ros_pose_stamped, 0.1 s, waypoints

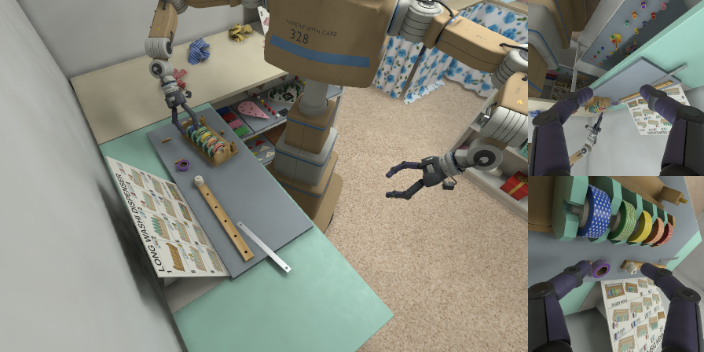R 404 -378 920, 34 55 -76, -8 82 56, 60, tips 0 -39 146, 0 38 146. L 407 368 1007, 12 -63 -77, 98 18 0, 57, tips 0 37 146, 0 -36 146. Base. Camera 1003 236 1675, -55 -26 -80, -43 90 0
right_pose: {position: {x: 0.4037, y: -0.3780, z: 0.9201}, orientation: {x: 0.013, y: 0.939, z: 0.296, w: 0.174}}
right_gripper: {position: 0.0604}
right_thumb: {thumb_x: 0.0000, thumb_y: -0.0388, thumb_z: 0.1458}
right_index: {index_x: 0.0000, index_y: 0.0382, index_z: 0.1463}
left_pose: {position: {x: 0.4068, y: 0.3679, z: 1.0074}, orientation: {x: 0.604, y: 0.720, z: -0.218, w: 0.263}}
left_gripper: {position: 0.0568}
left_thumb: {thumb_x: 0.0000, thumb_y: 0.0373, thumb_z: 0.1457}
left_index: {index_x: 0.0000, index_y: -0.0361, index_z: 0.1460}
base: {forward: 0.0000, left: 0.0000, turn_left: 0.000}

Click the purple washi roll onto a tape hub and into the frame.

right_pose: {position: {x: 0.4201, y: -0.3734, z: 0.9190}, orientation: {x: 0.169, y: 0.920, z: 0.325, w: 0.138}}
right_gripper: {position: 0.0606}
right_thumb: {thumb_x: 0.0000, thumb_y: -0.0390, thumb_z: 0.1458}
right_index: {index_x: 0.0000, index_y: 0.0386, index_z: 0.1463}
left_pose: {position: {x: 0.4067, y: 0.3682, z: 1.0073}, orientation: {x: 0.602, y: 0.720, z: -0.220, w: 0.265}}
left_gripper: {position: 0.0574}
left_thumb: {thumb_x: 0.0000, thumb_y: 0.0372, thumb_z: 0.1457}
left_index: {index_x: 0.0000, index_y: -0.0357, index_z: 0.1460}
base: {forward: -0.0003, left: -0.0003, turn_left: -0.001}
